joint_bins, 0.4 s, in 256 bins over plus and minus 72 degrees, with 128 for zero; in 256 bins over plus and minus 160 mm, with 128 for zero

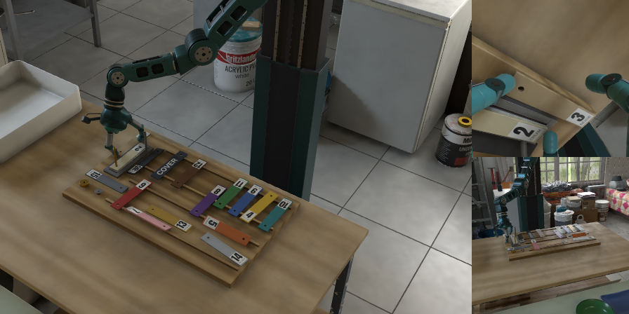R joints 49 33 48 21 -67 121, 390 -354 50, -27 -2 -96, -96 -6 27, 86, tips 0 -52 152, 45 26 153, -44 26 153. Torso joints 841. Base. Camera 1652 707 1326, -69 -35 -64, -48 88 3

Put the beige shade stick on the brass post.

132 120 142 128 121 126 149 128 128 128 128 128 128 128 128 128 128 128 128 128
